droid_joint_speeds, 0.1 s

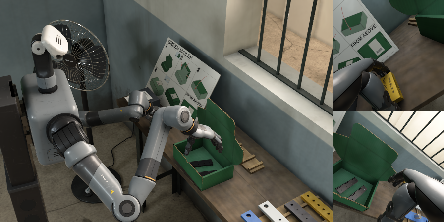R joints 23 51 -8 129 42 -97 40, 541 -264 229, 0 0 -100, 100 0 0, 96, tips 17 -13 122, 29 106 123, 6 107 125, -18 107 121. L joints 5 14 -30 114 -11 -85 45, 520 145 16, -1 0 -100, -98 -22 1, 86, tips 17 5 124, 28 -98 125, 6 -98 124, -17 -98 121. Torso joints 680. Base. Camera -28 -1464 1414, 27 75 -61, 94 -35 -1

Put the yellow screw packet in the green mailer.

[-0.01, 0.00, 0.01, 0.01, 0.00, 0.00, 0.00, 0.00, 0.000, 0.000, 0.000, 0.000, 0.000, 0.000, 0.000, 0.000, 0.000, 0.000, 0.000, 0.000, 0.00, 0.00, 0.00, 0.01, 0.00, 0.00, 0.00, 0.13, -0.001, -0.029, 0.000, -0.004, 0.014, 0.001, 0.000, 0.031, -0.002, 0.004, 0.021, 0.000, -0.001, 0.000, 0.000, 0.00]
